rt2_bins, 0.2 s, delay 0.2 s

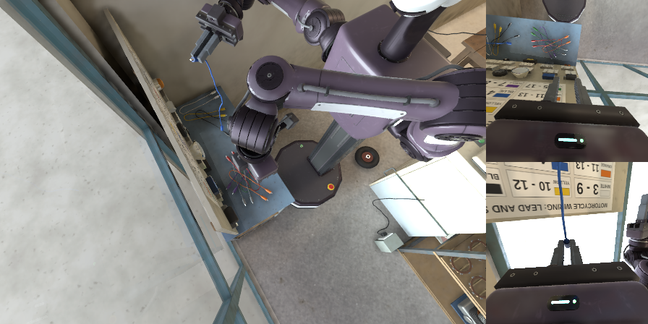R 490 -236 666, 89 43 -17, -43 90 0, 11. L 507 66 578, 0 1 -100, 0 100 1, 30. Base. Camera 596 208 1125, -12 -29 -95, -87 50 -4

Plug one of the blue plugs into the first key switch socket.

0 128 128 128 128 128 128 255 128 128 128 128 128 128 186 128 128 128
